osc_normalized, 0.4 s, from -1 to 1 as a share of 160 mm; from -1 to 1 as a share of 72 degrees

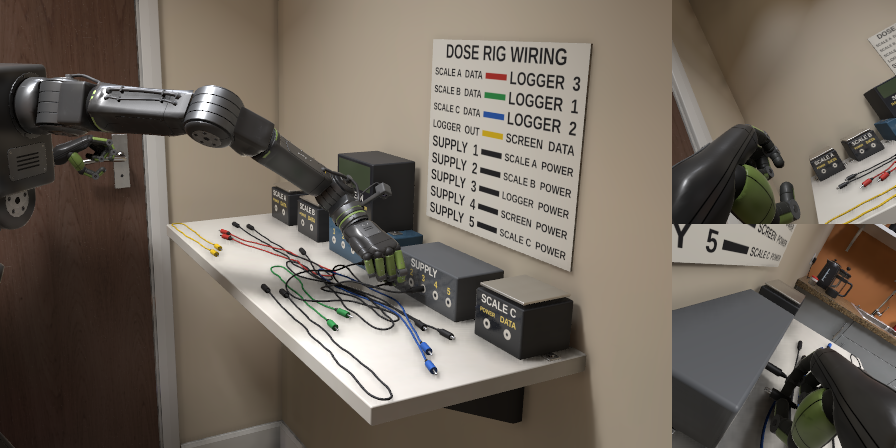R 145 -842 28, 0 -27 -96, -67 -71 20, 0, tips 19 37 106, 18 56 109, 7 45 63, -10 42 56, -22 42 51. L 409 -65 169, 40 -71 -59, -42 43 -80, 9, tips 18 -30 106, 17 -65 108, 6 -43 74, -10 -40 66, -22 -39 60. Base. Camera -1178 -1131 504, 93 28 -25, 29 -96 1

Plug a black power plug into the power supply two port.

[0.063, -0.063, -0.025, -0.001, 0.001, 0.002, 1.00, 0.000, 0.000, 0.000, 0.000, 0.000, 0.000, 0.000, 0.000, 0.000, 0.000, 0.000, 0.000, 0.000, 0.000, 0.000, 0.000, 0.000, 0.000, 0.000, 0.000, 0.000, 0.81, 0.000, 0.000, 0.000, 0.000, 0.000, 0.000, 0.000, 0.000, 0.000, 0.000, 0.000, 0.000, 0.000, 0.000, 0.000, 0.000, 0.000, 0.000]
